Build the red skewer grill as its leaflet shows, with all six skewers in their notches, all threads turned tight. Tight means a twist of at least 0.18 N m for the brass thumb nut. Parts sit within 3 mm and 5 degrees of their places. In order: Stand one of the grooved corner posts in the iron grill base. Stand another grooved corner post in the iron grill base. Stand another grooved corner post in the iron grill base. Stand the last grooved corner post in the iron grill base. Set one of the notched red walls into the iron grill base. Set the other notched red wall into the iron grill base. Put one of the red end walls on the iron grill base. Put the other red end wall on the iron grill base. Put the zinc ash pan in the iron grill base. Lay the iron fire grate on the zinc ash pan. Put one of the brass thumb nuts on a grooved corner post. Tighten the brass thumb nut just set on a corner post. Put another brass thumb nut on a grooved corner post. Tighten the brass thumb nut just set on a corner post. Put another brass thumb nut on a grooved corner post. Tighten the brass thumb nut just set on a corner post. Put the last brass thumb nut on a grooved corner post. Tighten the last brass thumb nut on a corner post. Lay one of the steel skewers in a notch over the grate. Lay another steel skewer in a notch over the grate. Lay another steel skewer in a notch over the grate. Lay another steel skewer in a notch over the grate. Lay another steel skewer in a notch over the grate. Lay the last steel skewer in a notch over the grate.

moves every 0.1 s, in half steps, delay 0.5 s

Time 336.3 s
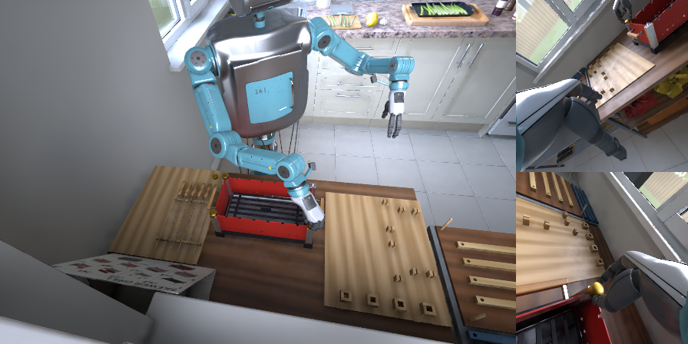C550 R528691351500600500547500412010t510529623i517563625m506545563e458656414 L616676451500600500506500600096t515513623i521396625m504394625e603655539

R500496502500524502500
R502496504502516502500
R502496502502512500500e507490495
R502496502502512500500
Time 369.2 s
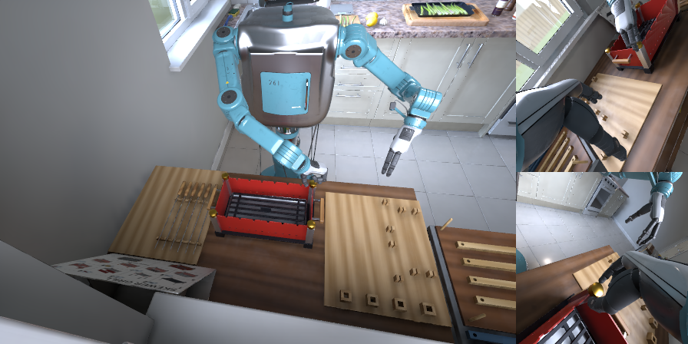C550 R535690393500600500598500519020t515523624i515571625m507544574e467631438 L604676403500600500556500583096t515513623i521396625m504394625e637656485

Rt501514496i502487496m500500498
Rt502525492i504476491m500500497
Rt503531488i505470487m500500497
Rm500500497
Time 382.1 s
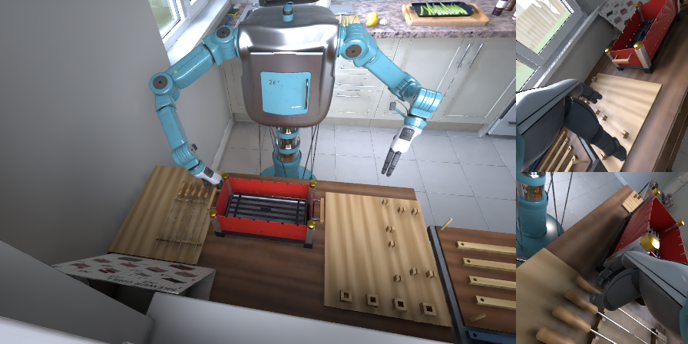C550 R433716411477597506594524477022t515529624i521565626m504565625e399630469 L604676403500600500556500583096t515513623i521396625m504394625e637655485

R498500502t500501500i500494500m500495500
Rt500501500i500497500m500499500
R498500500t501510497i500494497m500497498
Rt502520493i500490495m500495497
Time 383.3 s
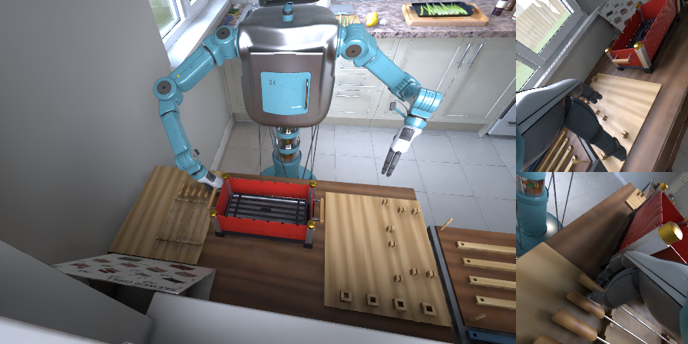C550 R434723411478597505595523478010t515534624i521558625m504560625e401634468 L604676403500600500556500583096t515513623i521396625m504394625e637655485

R492450501
R492430501e477458512
R494412499
R498400502498500500500
R500392500
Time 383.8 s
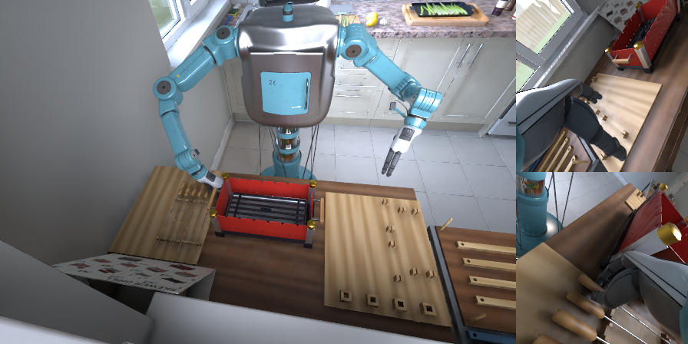C550 R434722411478597505595523478010t515534624i521558625m504560625e401634468 L604676403500600500556500583096t515513623i521396625m504394625e637655485

R502392502
R521404506500500500500e489458509
R545420513498502502500e494462503
R572450520
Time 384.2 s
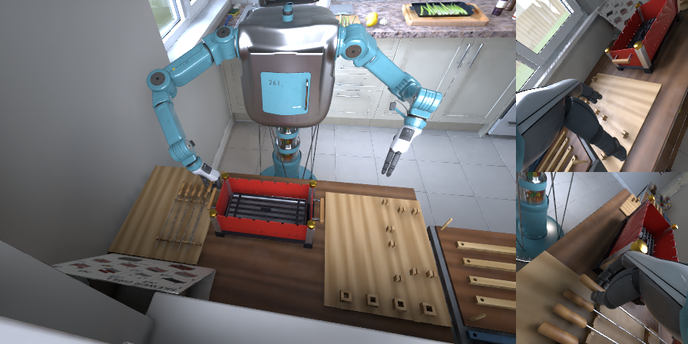C550 R432708412478597505595523478010t515534624i521558625m504560626e396626471 L604676403500600500556500583096t515513623i521396625m504394625e637656485

R594482526
R604498529
R604504529498500500500
R586520525
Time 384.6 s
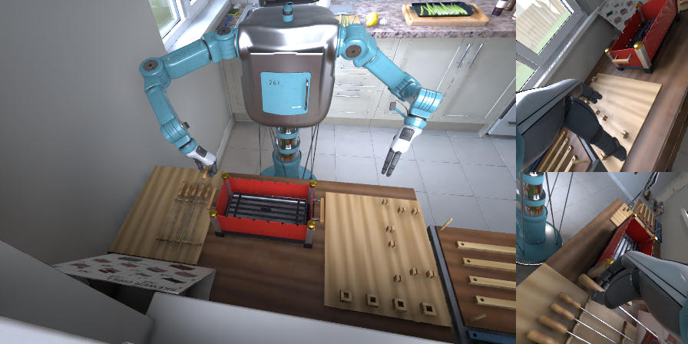C550 R433688412478597504595523477010t515534624i521558625m504560625e392617475 L604676403500600500556500583096t515513623i521396625m504394625e637655485

R561538516e521516472
R531544509498500500500e514514483
R512538503
R502522500
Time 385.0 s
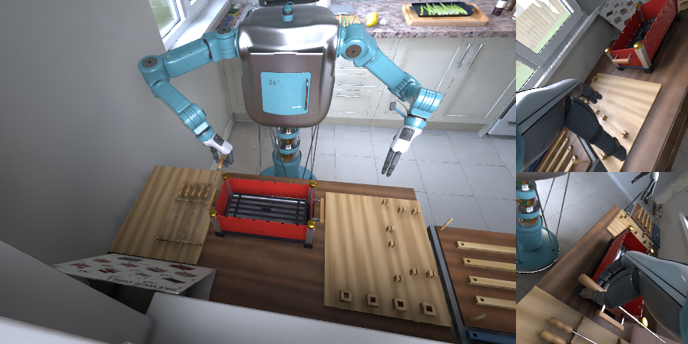C550 R452680417477597503594523476010t515534624i521558625m504560625e394614471 L604676403500600500556500583096t515513623i521396625m504394625e637655485

hold
hold
hold
hold
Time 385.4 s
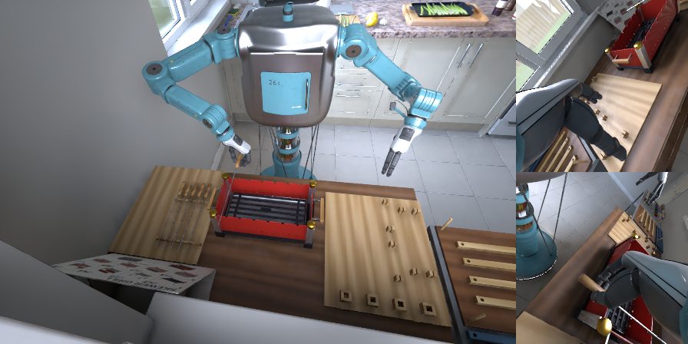C550 R466686421476597502594524476010t515534624i521558625m504560625e398617465 L604676403500600500556500583096t515513623i521396625m504394625e637655485

hold
hold
hold
hold
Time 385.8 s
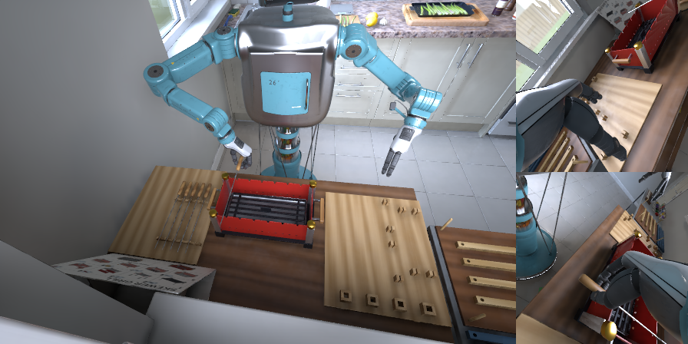C550 R466689421476597501594523476010t515534624i521558625m504560625e399619465 L604676403500600500556500583096t515513623i521396625m504394625e637655485

hold
hold
hold
Rt504522491m500492495
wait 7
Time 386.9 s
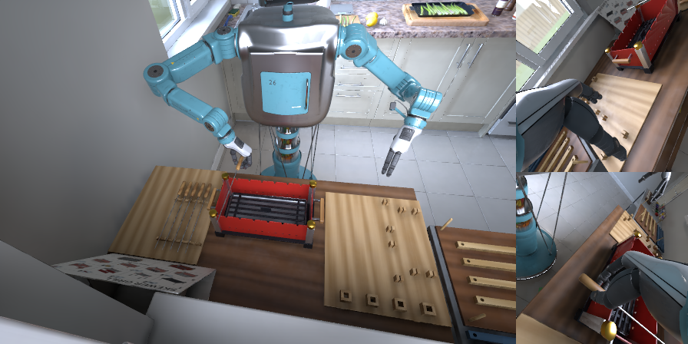C550 R466689421476597501594523476010t516534624i521558625m504559624e399619465 L604676403500600500556500583096t515513623i521396625m504394625e637655485

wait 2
R500508502498498500500
R500518502496496500500t502522492m501493497
R500522502
R500522500498498500500
R500522500
R500518500
R500510500
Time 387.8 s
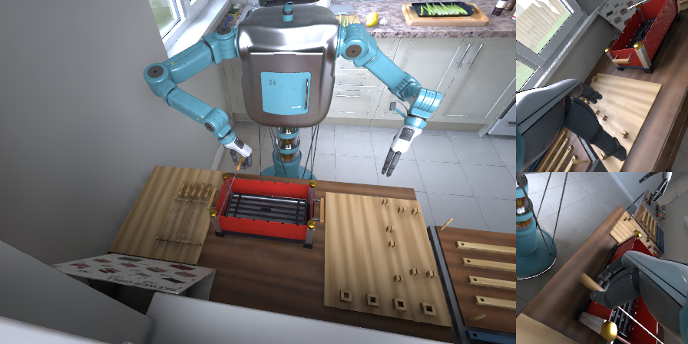C550 R466690421476597500594523476010t516534624i521558625m503559624e399619465 L604676403500600500556500583096t515513623i521396625m504394625e637655485

hold
hold
hold
hold
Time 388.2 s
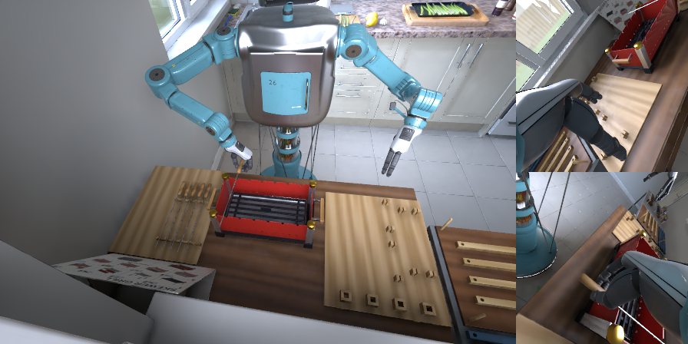C550 R466695421477597499595523477010t516533624i521558625m504559625e399621465 L604676403500600500556500583096t515513623i521396625m504394625e637655485

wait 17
Rt501522492
hold
hold
hold
hold
hold
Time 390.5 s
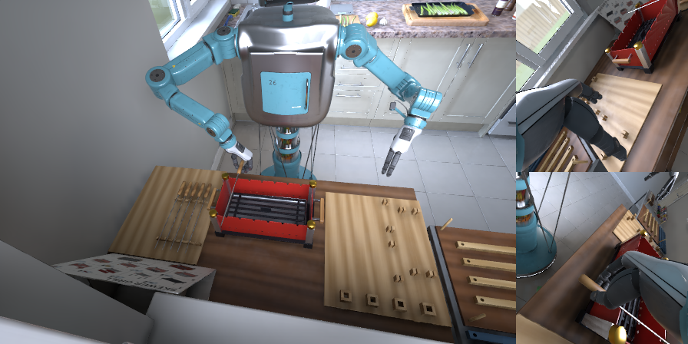C550 R466696421477597499595523478010t516533624i521558625m504559625e399622465 L604676403500600500556500583096t515513623i521396625m504394625e637655485

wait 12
R500502498502500498500
R500502498504500498500
R502502500506500499500
R500500500
Rt502517494i500489496m500495498
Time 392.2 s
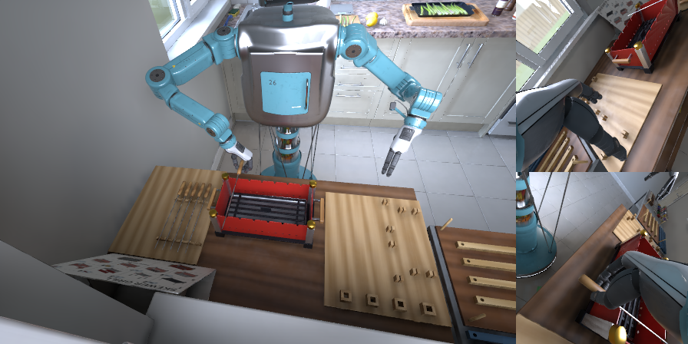C550 R466696421477597499595523477010t515533624i521558625m504559625e399622465 L604676403500600500556500583096t515513623i521396625m504394625e637655485

R500498500t501506499i500496499m500498500
R500496500t500499500i500501500m500501500
Rt500499500i499501500m500501500
R500498500t500499500i500502500m500502500
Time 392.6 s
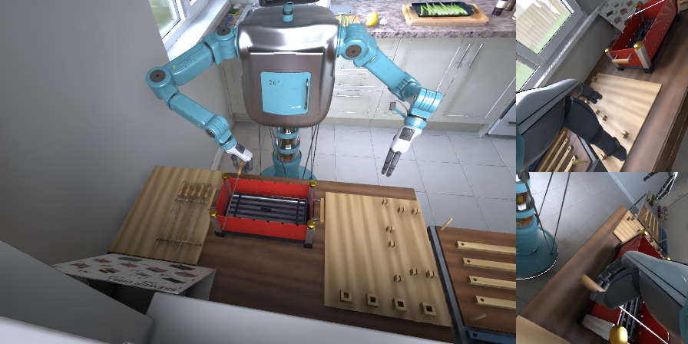C550 R466696421477597502595522478010t515533624i521558625m504559625e400622464 L604676403500600500556500583096t515513623i521396625m504394625e637655485

R500488500t500498500i500502500m500502500
R498472500t500497500i500503500m500503500
R496450498
R488436497t500499500i500503500
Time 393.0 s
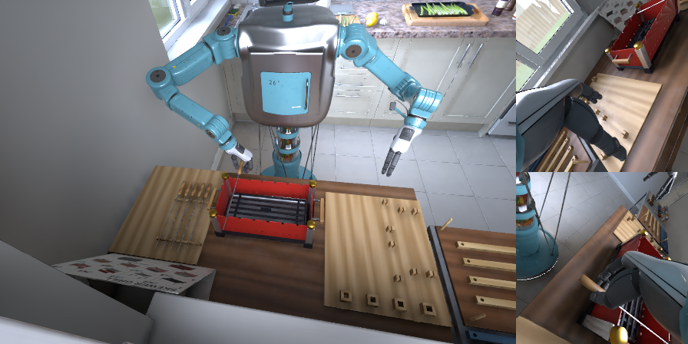C550 R466696421478597502595522478012t515532625i521558625m504560625e400622464 L604676403500600500556500583096t515513623i521396625m504394625e637655485

R457450489502502502500m500501500
R422474480e477478530
R402492474e476486534
R398498473502500500500e478492534
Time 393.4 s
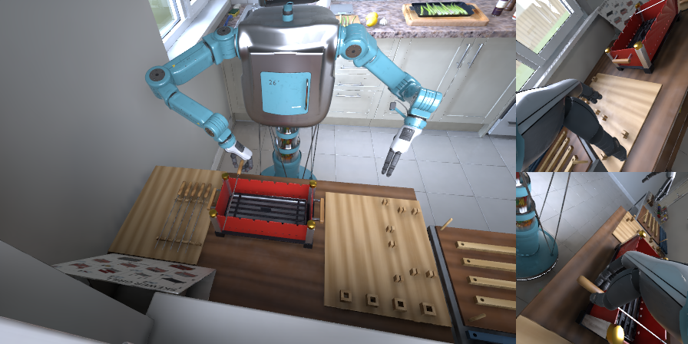C550 R466693421477597502595522478017t515530625i521561625m504563625e399621465 L604676403500600500556500583096t515513623i521396625m504394625e637655485

R398502473502500502500i500501500
R402508474502500502500
R416536479502500502500
R435568483502502502500
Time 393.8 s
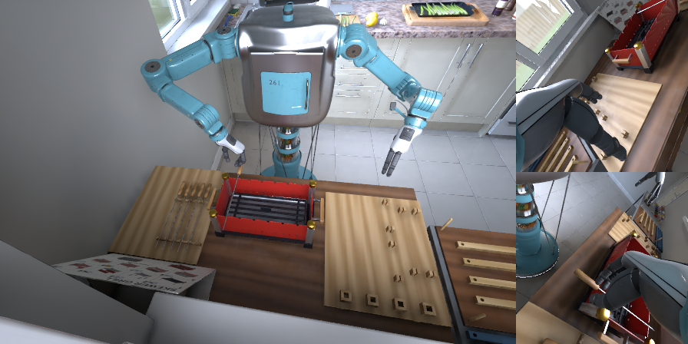C550 R457683419477597503595523477021t515528625i521564625m504564625e395616469 L604676403500600500556500583096t515513623i521396625m504394625e637655485

R461590490
R483598494502500504500
R494594499e518534480
R498580500500500502500
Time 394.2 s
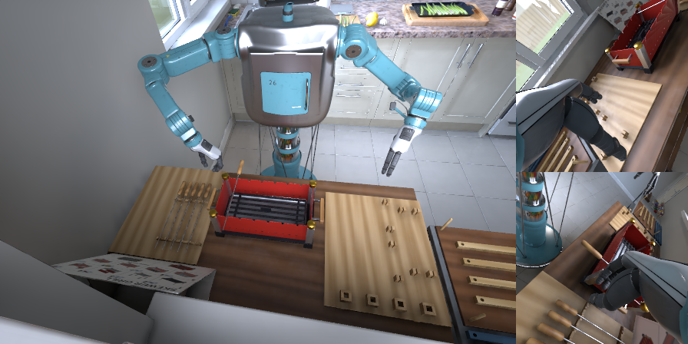C550 R438683414476597504595524478021t515528625i521564625m504564625e392615475 L604676403500600500556500583096t515513623i521396625m504394625e637655485

R500558500
R502540500
R500520500
hold
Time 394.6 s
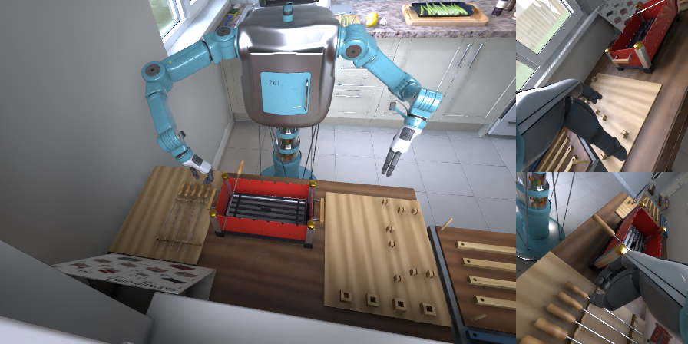C550 R426700411475597506594525478021t515528625i521565625m504564625e394623473 L604676403500600500556500583096t515513623i521396625m504394625e637655485

hold
hold
hold
hold
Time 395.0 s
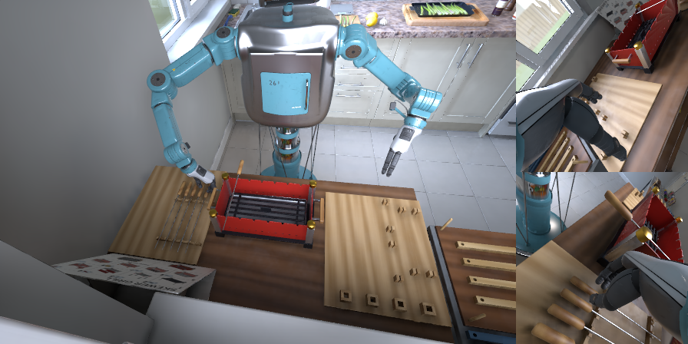C550 R426714411475597506594526478021t515528625i521565625m504564625e397628470 L604676403500600500556500583096t515513623i521396625m504394625e637656485

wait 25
R502502500
R504510498
R506520499502500500500
R506528499
R504532498
R498528500
R498522502t500504500i500497500m500497500
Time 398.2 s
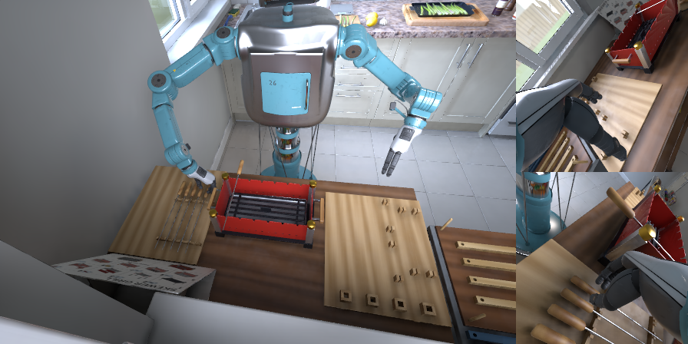C550 R426715411475597506594526478021t515528625i521565625m504564625e397629470 L604676403500600500556500583096t515513623i521396625m504394625e637656485

R496512502t500506500i500495500m500495500
Ri500495500m500495500
Rt500500499i500494500m500495500
Rt500499500i500494500m500499500
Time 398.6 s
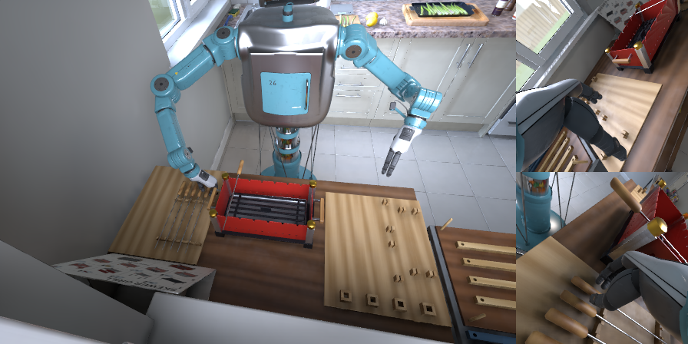C550 R427720411474596507594526478021t515528625i521565625m504564625e399632469 L604676403500600500556500583096t515513623i521396625m504394625e637656485

R498500500t500502500i500498500
Rt501512497i500496498m500497498
Rt502522493i500491496m501494497
Rt503526490i499486494m501492496
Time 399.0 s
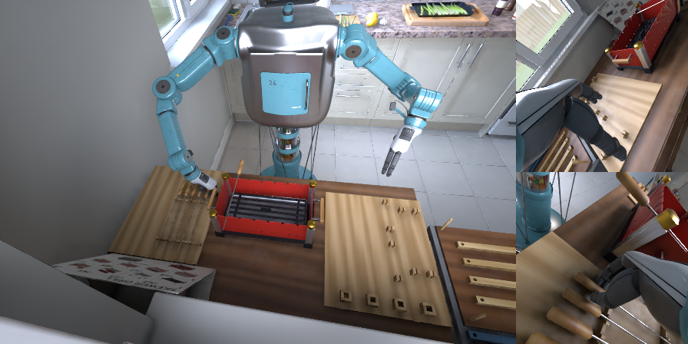C550 R426723411475596506594526478014t515532625i521561626m504561626e400633469 L604676403500600500556500583096t515513623i521396625m504394625e637656485

Rt503524491
Ri499485494m500491496
hold
R500498500
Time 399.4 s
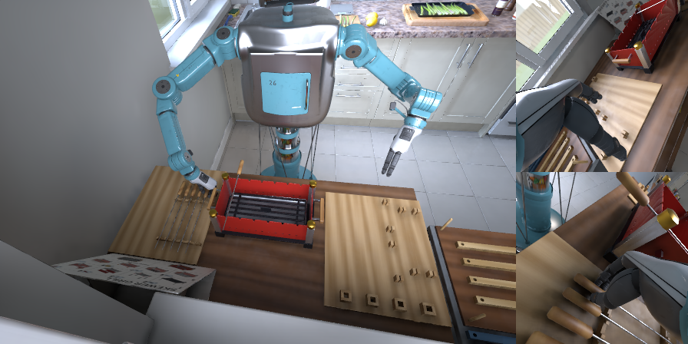C550 R426723411475596506594526478013t515530625i521558626m504560626e400633469 L604676403500600500556500583096t515513623i521396625m504394625e637656485

R500486500
R500468500
R500442500e483464508
R500420500
R500402500
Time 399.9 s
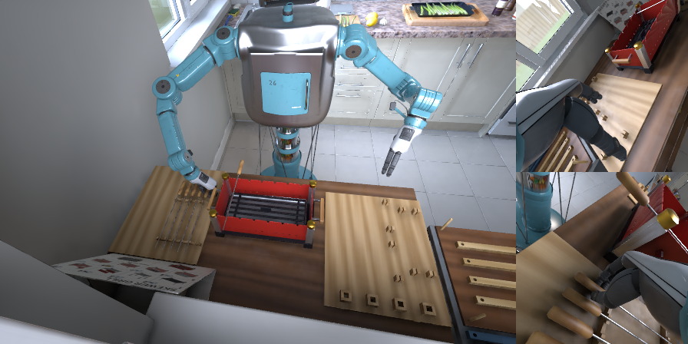C550 R426723411475596507594526478010t515534624i521558625m504559625e400633469 L604676403500600500556500583096t515513623i521396625m504394625e637656485

R500394500498500500500
R500388500
R506390501e484452514
R536410504500500500500e491456505
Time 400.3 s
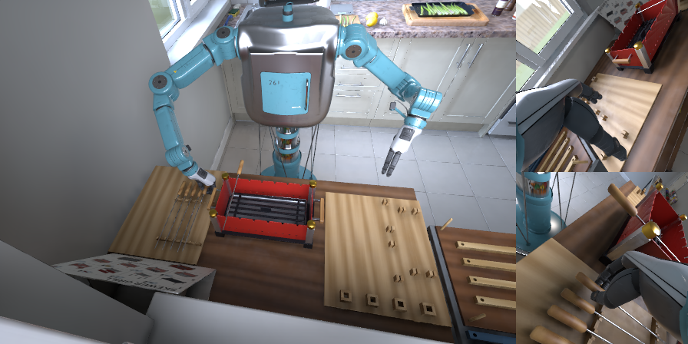C550 R426716411474596506594526478010t515534624i521558625m504559625e398630470 L604676403500600500556500583096t515513623i521396625m504394625e637655485

R569436509
R595466512498500500500
R607488513
R613500514498502500500
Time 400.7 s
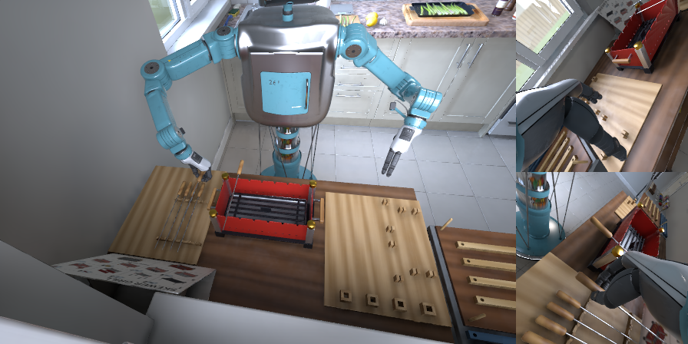C550 R426691411474597505594526477010t515534624i521558625m504559625e393620474 L604676403500600500556500583096t515513623i521396625m504394625e637655485

R615500514
R615500516498500500500e540496446
R611504516
R591520512
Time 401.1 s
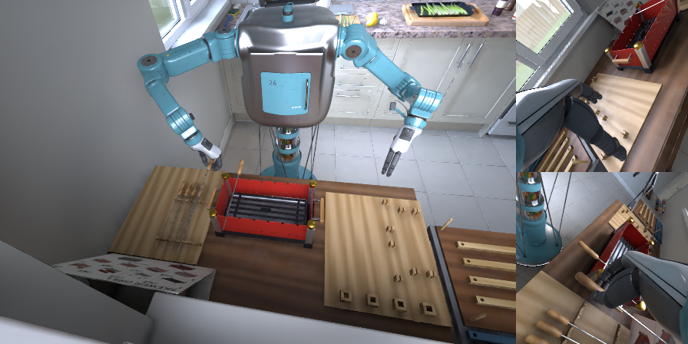C550 R442680413474597504594526477010t515534624i521558625m504559625e393613473 L604676403500600500556500583096t515513623i521396625m504394625e637656485

R567538509
R536544506498500500500
R512538501
R500522500
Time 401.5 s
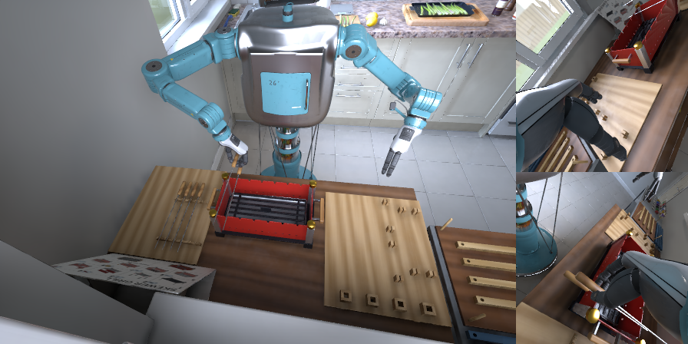C550 R466680416473596503593527476010t515534624i521558625m504559625e400614463 L604676403500600500556500583096t515513623i521396625m504394625e637656485

hold
R500500500
hold
hold
